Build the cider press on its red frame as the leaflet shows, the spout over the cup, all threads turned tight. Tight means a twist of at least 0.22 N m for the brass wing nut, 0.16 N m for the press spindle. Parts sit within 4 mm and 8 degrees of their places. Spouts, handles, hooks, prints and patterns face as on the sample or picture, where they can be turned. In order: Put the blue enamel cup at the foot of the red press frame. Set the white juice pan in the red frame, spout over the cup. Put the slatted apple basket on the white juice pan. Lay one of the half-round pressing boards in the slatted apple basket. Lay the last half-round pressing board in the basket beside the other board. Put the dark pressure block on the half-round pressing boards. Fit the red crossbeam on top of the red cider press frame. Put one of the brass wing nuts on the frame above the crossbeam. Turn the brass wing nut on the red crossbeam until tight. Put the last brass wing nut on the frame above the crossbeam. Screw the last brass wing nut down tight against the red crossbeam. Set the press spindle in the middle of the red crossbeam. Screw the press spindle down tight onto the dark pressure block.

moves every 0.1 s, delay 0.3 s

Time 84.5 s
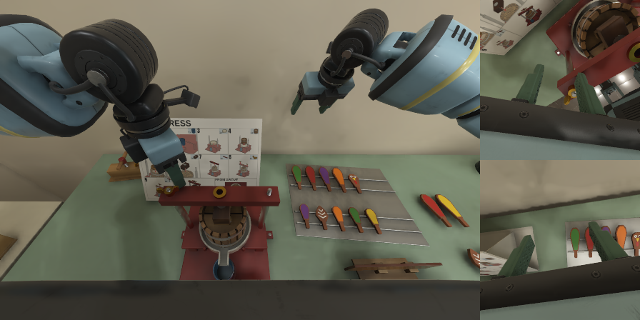C548 R550568359496591542600500509080e610537286 L466571295500600500563500422046e392532285 E500548

L482500495
L493500498
L505501499
L516503502
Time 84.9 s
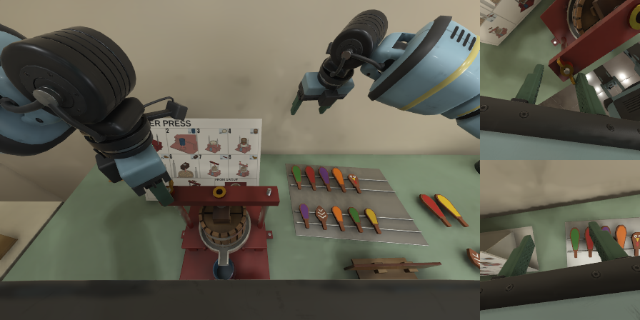C548 R550568359496591542600500509080e610537286 L459571288500600500562500422047e385533280 E500548

L520504504
L514503503
hold
hold
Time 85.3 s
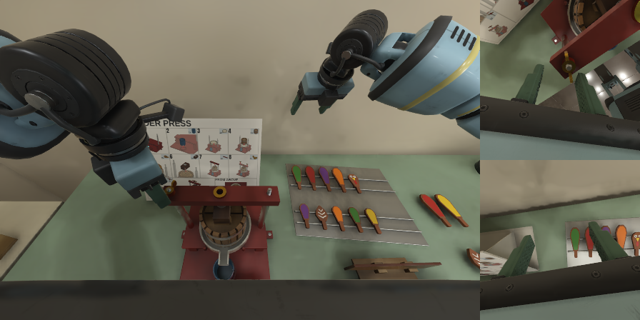C548 R550568359496591542600500509080e610537286 L463572288500600500562500422047e389533283 E500548

L499500500500500500460
L500500500500500500460
L500500500500500500460
L500500500
